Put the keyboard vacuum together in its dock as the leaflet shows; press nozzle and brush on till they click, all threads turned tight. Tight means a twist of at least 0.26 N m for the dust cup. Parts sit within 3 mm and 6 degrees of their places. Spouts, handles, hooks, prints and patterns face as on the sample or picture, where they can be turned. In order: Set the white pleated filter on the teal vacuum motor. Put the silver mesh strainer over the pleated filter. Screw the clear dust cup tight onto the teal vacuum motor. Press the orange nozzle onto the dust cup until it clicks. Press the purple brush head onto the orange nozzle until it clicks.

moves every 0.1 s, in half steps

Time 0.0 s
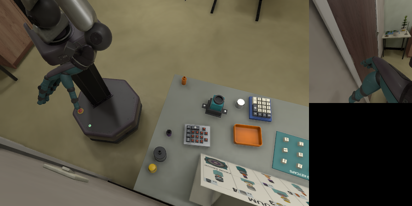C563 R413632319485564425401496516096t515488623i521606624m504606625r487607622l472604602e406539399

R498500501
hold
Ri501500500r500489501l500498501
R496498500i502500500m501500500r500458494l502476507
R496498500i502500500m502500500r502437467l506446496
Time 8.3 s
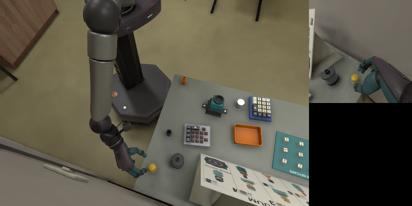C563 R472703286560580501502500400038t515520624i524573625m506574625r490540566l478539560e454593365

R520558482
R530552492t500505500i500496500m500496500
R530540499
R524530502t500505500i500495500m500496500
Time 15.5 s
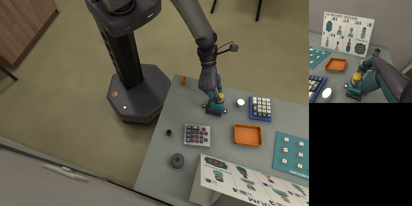C563 R550689352545587478462496407020t516528625i524565625m506561625r490543556l478542550e492570394

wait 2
Rt501511497i499495499m499495498
R497498499t500504499i500498499m500498499
Rt500499500i500501500m500501500
Rt500497500i500503500m501504500
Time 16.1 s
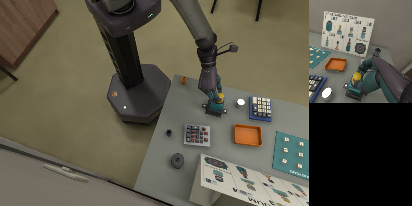C563 R551690352545587478462496407021t516527625i524566625m506561625r490543556l478542550e493571393

Rt500495500i500505500m500506500
Rt500489499i500511500m500513500r500499502l500498504
Rt499492499i500508500r500498506l500499503
Rt499496500m500508500r500499504l501498506
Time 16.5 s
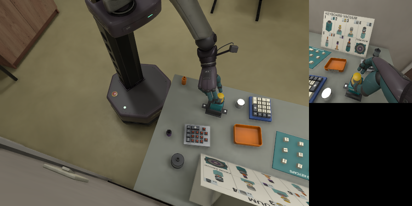C563 R550690352545587478462496408041t516518624i524575625m506573625r490541559l478540553e493571393

Rr500499503l501499503
R493490504r500500502
R488476507l500500502
R489460513499504498500t500498500i500503500m500503500r500500502
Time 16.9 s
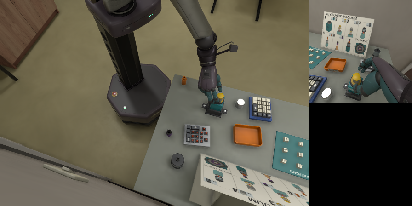C563 R550689353545587478462496407043t515517625i524576625m507576625r490541562l478539557e492570394

R499448522499512498500r500500502
R516448528499524498500r500500502l501500502
R534454531500534496500r500500502
R549470532500542496500
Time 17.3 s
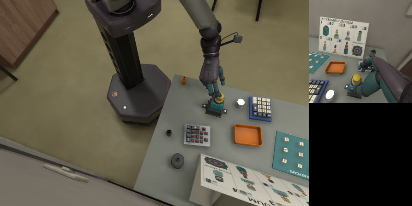C563 R552680356543586473452496412048t515516625i524579625m507579625r490541565l479539559e492565399

R553488532499546494500r500499501
R556508530499548494500
R556524530499548494500
R560542528497548495500
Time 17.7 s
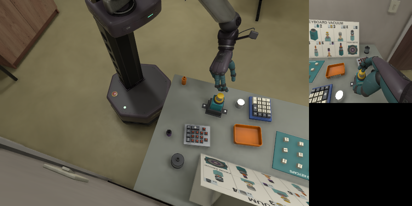C563 R561680361537584461430498428048t515515625i524579625m507579625r490540566l479539559e502572401

R562558527497548495500
R562574524497548495500
R561582522497546495500
R556584516495546496500
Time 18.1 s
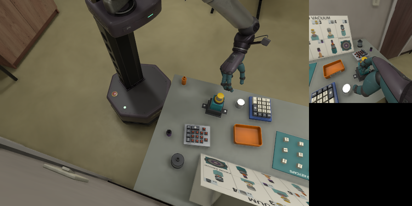C563 R572691364527583451413499451048t515515625i524579625m507579625r490540566l479539559e516591404

R547576510495546496500
R535564501495546496500
R523548491495540496500
R510532490496530498500
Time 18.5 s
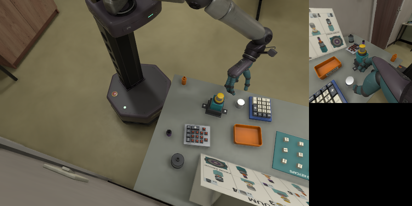C563 R578703365514581443403500475048t515515625i524579625m507579625r490540566l479539559e525613409

R502516492498518497500
hold
R499498498499502498500
hold
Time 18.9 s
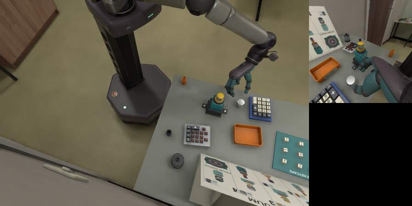C563 R579705364511580441401501483048t515515625i524579625m507579625r490540566l479539559e526619410

R498498501
R497500499
R503512494
R508526486501498502500
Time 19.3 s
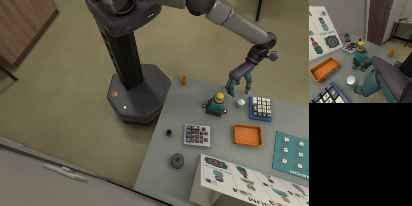C563 R579706363511580441402500483048t515515625i524579625m507579625r490540566l479539559e527620410

R509540476
R508546470t500505500i500495500m500495500
R506540471
R503530477499500498500t500505500i500495500
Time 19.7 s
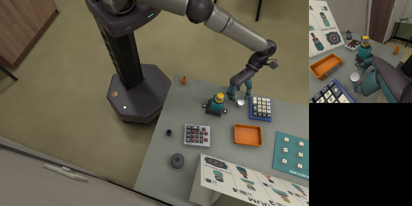C563 R581713359510581442402499482041t515519625i524575625m507575625r490540566l479539559e527631412

R499516487t500505500i500495500m500496500
Rt500504500i500495500m500496500
Rt500504500i500495500m500496500
Rt500501500i500498500m500496500
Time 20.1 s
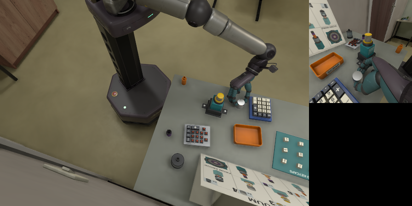C563 R581715357511580442402500482033t515523625i524570625m506570625r490540566l479539559e527635413

Rt500500499i500501500m500496501
Rm500496501
Rt500501500i500499500m499500500
Rt500507499i499496499m500499498
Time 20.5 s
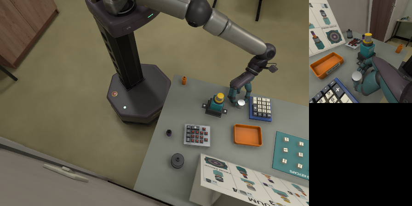C563 R581715357511580442402500482032t515522624i524571625m506567626r490540566l479539559e527635413

Rt501510499i499495499m500498498r500500497l500500497
Rt500507499
R496490500500498500500t501507499r500500497
R495472499500494500500t501508498i500495499m500497499r500500497l501501498
